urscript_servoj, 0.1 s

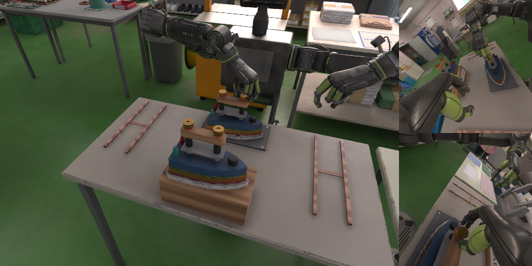R joints 124 31 -98 111 123 -52 -5, 358 22 179, 0 0 -100, 15 99 0, 32, tips 15 23 124, 24 70 126, 6 70 125, -10 40 66, -21 39 60. L joints 114 64 -82 84 135 -87 -37, 438 279 252, -3 -20 -98, -33 93 -18, 32, tips 16 -23 124, 24 -70 126, 6 -70 125, -10 -40 66, -21 -39 60. Torso joints 235. Base. Camera 1165 142 667, -72 -26 -64, -34 94 0
servoj([2.1634, 0.5457, -1.7128, 1.9401, 2.1465, -0.9109, -0.0807]) # right
rq_move(170) # right
set_thumb([0.015, 0.023, 0.124]) # right
set_index([0.024, 0.070, 0.126]) # right
set_middle([0.006, 0.070, 0.125]) # right
set_ring([-0.010, 0.040, 0.066]) # right
set_little([-0.021, 0.039, 0.060]) # right
servoj([1.9826, 1.1250, -1.4397, 1.4681, 2.3501, -1.5245, -0.6542]) # left
rq_move(170) # left
set_thumb([0.016, -0.023, 0.124]) # left
set_index([0.024, -0.070, 0.126]) # left
set_middle([0.006, -0.070, 0.125]) # left
set_ring([-0.010, -0.040, 0.066]) # left
set_little([-0.021, -0.039, 0.060]) # left
set_torso([0.235])
set_base([0.000, 0.000, 0.0000])

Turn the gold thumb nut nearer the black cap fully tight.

servoj([2.1633, 0.5454, -1.7149, 1.9396, 2.1441, -0.9095, -0.0792]) # right
rq_move(196) # right
set_thumb([0.015, 0.028, 0.124]) # right
set_index([0.024, 0.064, 0.126]) # right
set_middle([0.006, 0.065, 0.125]) # right
servoj([1.9824, 1.1240, -1.4401, 1.4668, 2.3500, -1.5245, -0.6547]) # left
rq_move(169) # left
set_thumb([0.016, -0.023, 0.125]) # left
set_middle([0.006, -0.071, 0.126]) # left
set_little([-0.021, -0.039, 0.059]) # left
set_base([0.000, 0.000, 0.0002])
